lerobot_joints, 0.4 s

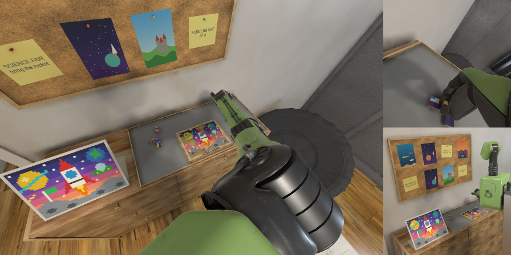R joints 26 41 47 -76 85, 439 -638 34, 1 1 -100, -26 -97 -1, 5, tips 15 37 124, 24 57 126, 6 56 125, -10 41 64. Torso joints 915. Base. Head -40 52. Camera 108 -49 713, 47 -39 -79, -64 -77 0
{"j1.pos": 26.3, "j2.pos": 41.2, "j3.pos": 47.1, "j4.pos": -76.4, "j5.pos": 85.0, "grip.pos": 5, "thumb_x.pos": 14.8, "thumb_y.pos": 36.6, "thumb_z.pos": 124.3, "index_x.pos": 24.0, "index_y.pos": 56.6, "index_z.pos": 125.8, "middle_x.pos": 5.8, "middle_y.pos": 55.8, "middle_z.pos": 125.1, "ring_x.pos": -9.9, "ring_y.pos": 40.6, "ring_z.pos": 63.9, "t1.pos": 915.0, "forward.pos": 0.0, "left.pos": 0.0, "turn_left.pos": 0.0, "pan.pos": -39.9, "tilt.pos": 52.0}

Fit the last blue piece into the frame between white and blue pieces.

{"j1.pos": 25.6, "j2.pos": 42.1, "j3.pos": 50.8, "j4.pos": -79.8, "j5.pos": 84.8, "grip.pos": 0, "thumb_x.pos": 15.2, "thumb_y.pos": 40.2, "thumb_z.pos": 123.0, "index_x.pos": 23.5, "index_y.pos": 54.5, "index_z.pos": 125.1, "middle_x.pos": 5.7, "middle_y.pos": 55.1, "middle_z.pos": 124.6, "ring_x.pos": -9.9, "ring_y.pos": 40.5, "ring_z.pos": 63.8, "t1.pos": 915.1, "forward.pos": 0.0, "left.pos": 0.0, "turn_left.pos": 0.0, "pan.pos": -39.9, "tilt.pos": 52.0}
